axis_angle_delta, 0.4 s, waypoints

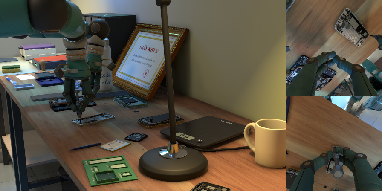R 510 -121 66, 0 -1 -100, -49 87 -1, 4, tips 0 -11 145, 12 10 146, -12 11 145. L 581 20 56, -28 -12 -95, -70 -65 29, 0, tips 0 4 144, 12 -4 146, -12 -5 146. Base. Camera 172 -1256 391, 43 87 -25, 90 -45 -2

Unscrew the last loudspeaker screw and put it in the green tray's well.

right position: 0.1 -0.3 0.1; gripper: 0.0; thumb: 0.0 2.0 -1.1; index: 0.0 -1.7 -0.8; middle: 0.0 -1.7 -0.8
left position: 0.0 0.0 0.1; thumb: 0.0 -0.1 0.0; index: 0.0 0.1 0.0; middle: 0.0 0.0 0.0
base: 0.0 0.0 0.0
